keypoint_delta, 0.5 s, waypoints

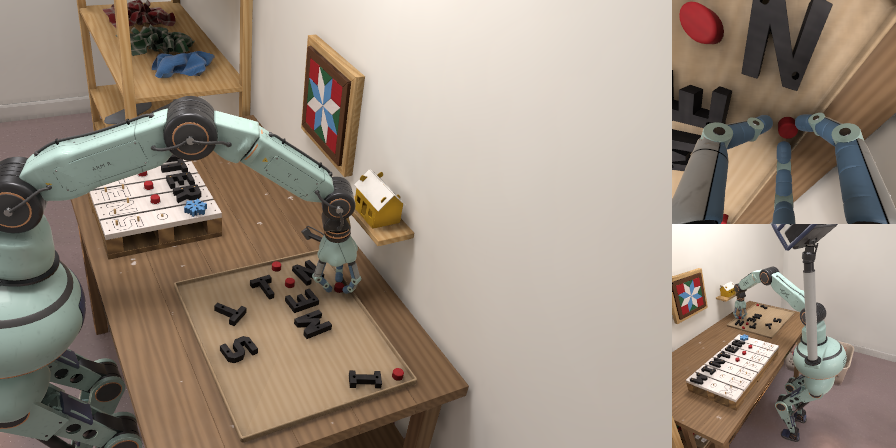R 105 1052 1220, 10 99 2, 90 -10 42, 31, tips 0 -23 146, 20 12 147, -21 12 146. Base. Camera 1077, 6 58 81, 100 -9 0

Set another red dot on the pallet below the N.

R499502498496501498504500501t500501500i500500500m501499500
